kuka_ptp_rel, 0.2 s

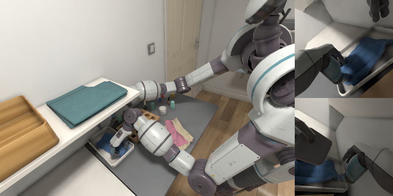R joints 66 19 -45 81 51 -46 -11, 863 62 111, 23 24 -94, 65 69 34, 54, tips 21 21 153, 30 95 154, 6 95 155. L joints 43 7 -22 99 -23 -105 68, 715 167 27, 0 0 -100, -56 -83 0, 38, tips 21 -29 153, 30 -87 155, 5 -87 155. Torso joints 483. Base. Camera 358 603 755, 27 -78 -57, -96 -27 -9

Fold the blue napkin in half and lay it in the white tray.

R: GRIP(54.2)
L: PTP_REL {A1 -0.05, A2 0.00, A3 0.00, A4 -0.05, A5 -0.01, A6 0.08, A7 0.04}
L: GRIP(16.1)
L: SET_thumb({thumb_x 1.4, thumb_y -18.3, thumb_z -4.0})
L: SET_index({index_x -0.5, index_y 12.2, index_z -3.0})
L: SET_middle({middle_x 0.9, middle_y 5.3, middle_z -1.4})
